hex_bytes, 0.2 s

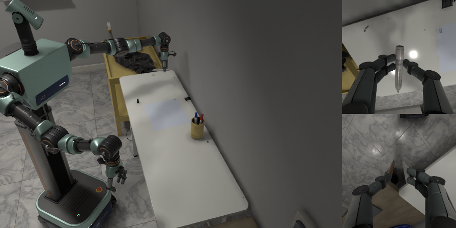R -236 1031 794, 0 100 0, 44 0 90, 33, tips 0 -26 146, 12 24 147, -12 24 147. L -46 1055 1838, 0 100 0, -2 0 -100, 12, tips 0 15 145, 12 -14 146, -12 -13 146. Camera 2046, 0 62 78, 100 0 0

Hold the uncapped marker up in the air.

7FD7FD723800800800BC9800800800800800800800800800805803723800800800FFF800800800800800800800800800
